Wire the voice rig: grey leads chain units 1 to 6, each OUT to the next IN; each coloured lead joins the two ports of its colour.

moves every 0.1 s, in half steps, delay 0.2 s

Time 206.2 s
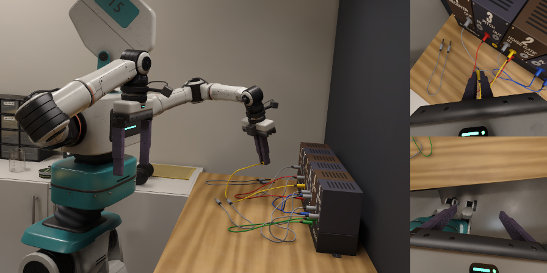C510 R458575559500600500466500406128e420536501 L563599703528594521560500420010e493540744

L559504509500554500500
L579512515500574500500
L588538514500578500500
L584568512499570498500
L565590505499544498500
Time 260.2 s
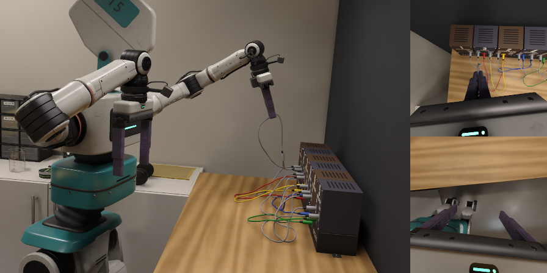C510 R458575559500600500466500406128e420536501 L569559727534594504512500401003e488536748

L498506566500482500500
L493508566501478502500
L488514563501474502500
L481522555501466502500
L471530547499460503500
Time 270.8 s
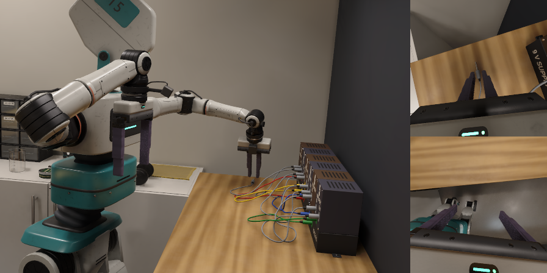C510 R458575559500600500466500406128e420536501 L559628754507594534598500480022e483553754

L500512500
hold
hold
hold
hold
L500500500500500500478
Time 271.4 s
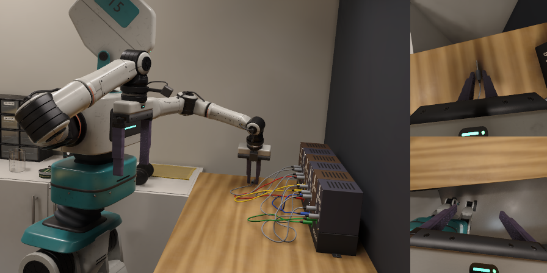C510 R458575559500600500466500406128e420536501 L559632754507594534598500482022e484554753

hold
hold
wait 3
L503490498500502500500
L508474495500508500500
L516448487500516500500
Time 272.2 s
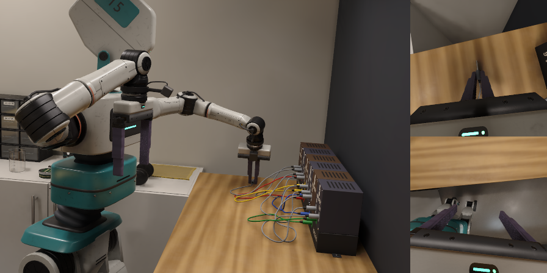C510 R458575559500600500466500406128e420536501 L559632754506594534598500482012e484554753

L526420481500524500500
L531408460500534500500
L535416432500546500500
L532438410501556502500e517478486
L526462393501560502500e521478484
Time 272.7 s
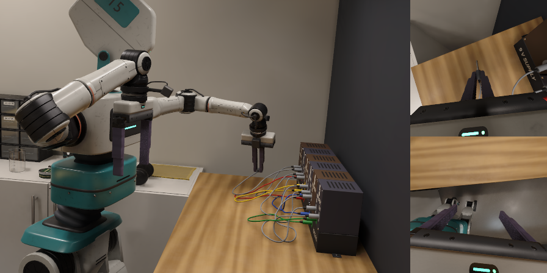C510 R458575559500600500466500406128e420536501 L565613747515594531591499459012e485550752

L523478382500560500500e522484483
L522486380500562500500e525484479
L522486380498562501500
L522484380498562501500
L522484380499562498500
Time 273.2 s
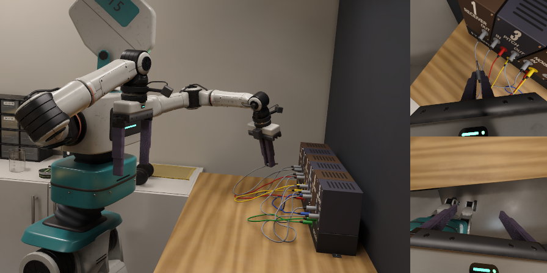C510 R458575559500600500466500406128e420536501 L571605716529594519554501416012e492545746

L522486380499562498500
L526500390498556501500
L534522409498546501500
L534534439499532498500e531498463
L526534474499514498500
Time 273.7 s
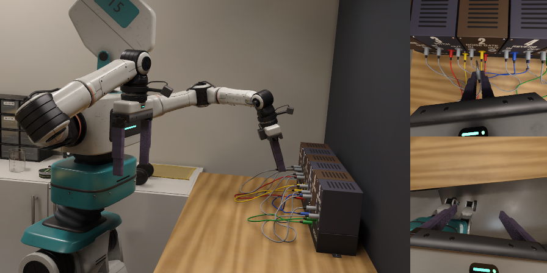C510 R458575559500600500466500406128e420536501 L578603684534594500500500400012e503543735

L516522495499504498500
L507512503
hold
hold
hold
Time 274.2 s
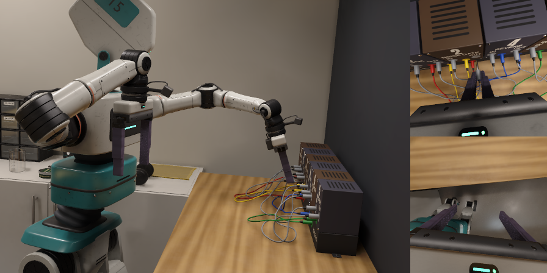C510 R458575559500600500466500406128e420536501 L583609678535594496489500401012e505543732

hold
L507500500501500502500
L513502498
L518502498
L521500499
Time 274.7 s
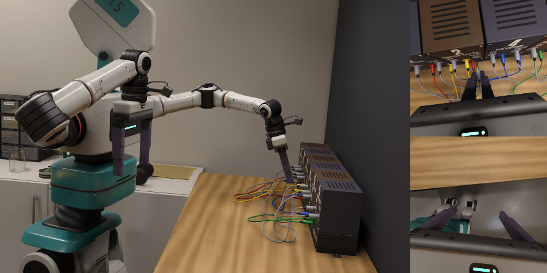C510 R458575559500600500466500406128e420536501 L584609678534594497489500401012e506543731

L522500497
L529500498500498500500
L532500498
L532500498
L535500499
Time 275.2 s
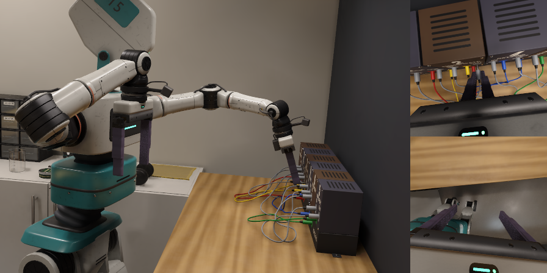C510 R458575559500600500466500406128e420536501 L590609677533594497490500401012e509543725

L539500498
L532500498
hold
hold
L513498501
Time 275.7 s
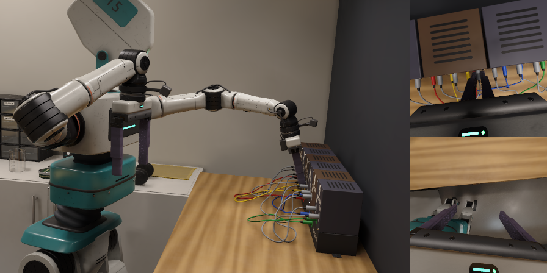C510 R457575559501600500466500406128e420536501 L593609677530595497490500401012e512544721

L498498501
L496498501
L496498501
hold
hold
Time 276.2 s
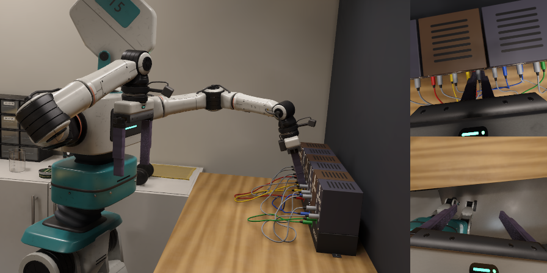C510 R458575559500600500466500406128e420536501 L593609677533594497490500401012e511544724

L496498501499500498510
hold
hold
hold
hold
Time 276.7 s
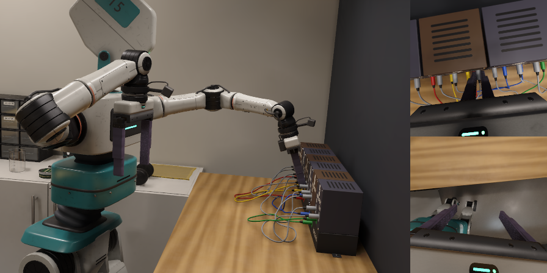C510 R458575559500600500466500406128e420536501 L593609677533594497490500401016e510544724

L498500501500500500500
L498500501
L491490501
L479476501
L463462502
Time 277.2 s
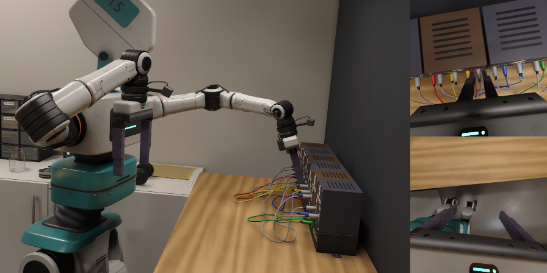C510 R458575559500600500466500406128e420536501 L592608678533594497490500401022e509543725

L453452504
L460460505
L475474502
L488488500
hold
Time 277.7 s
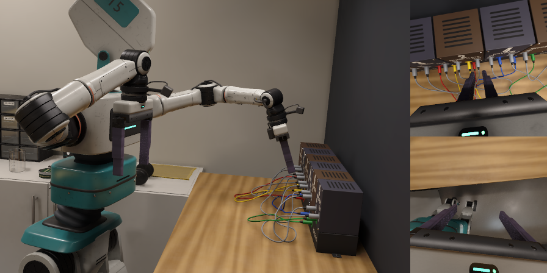C510 R458575559500600500466500406128e420536501 L582598679534594497490500401022e505540732

hold
L488496500500500493540
L471492502500500486540
L445484507497500473540
L424478509496500464540
